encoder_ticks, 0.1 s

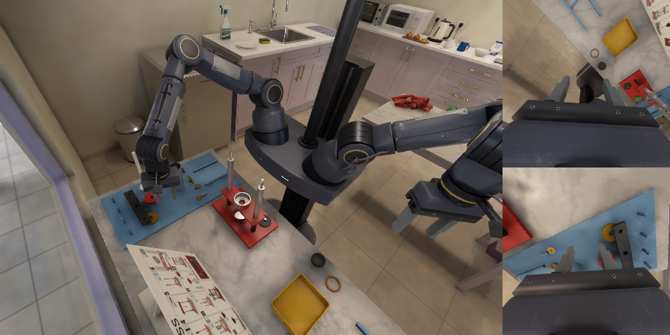R joints 11 58 22 81 -49 56 -34, 554 -165 107, 0 0 -100, 93 -36 0, 45. L joints -56 -39 -53 107 -50 99 43, 253 441 365, 0 0 -100, 65 -76 0, 63. Torso joints 589. Base. Camera 713 362 762, -53 -48 -70, -73 67 9
2170,2706,2302,2967,1491,2686,1661,45,1408,1609,1443,3269,1475,3170,2542,63,589,0,0,2048

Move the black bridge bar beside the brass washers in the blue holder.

2208,2768,2311,2854,1479,2710,1504,45,1408,1610,1442,3269,1475,3170,2542,63,589,0,0,2048
